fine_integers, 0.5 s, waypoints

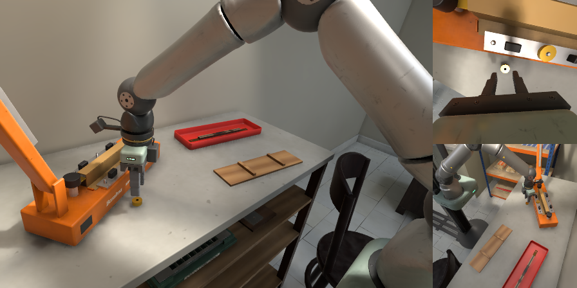R 587 204 59, 0 0 -100, 73 -68 0, 34. Base. Camera 107 484 465, 59 -67 -45, -70 -71 13
58665,20397,5916,-28812,-12482,71,3412,0,0,0

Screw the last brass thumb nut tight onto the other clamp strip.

58817,20383,1592,-28895,-12451,236,3412,-17,-1,0
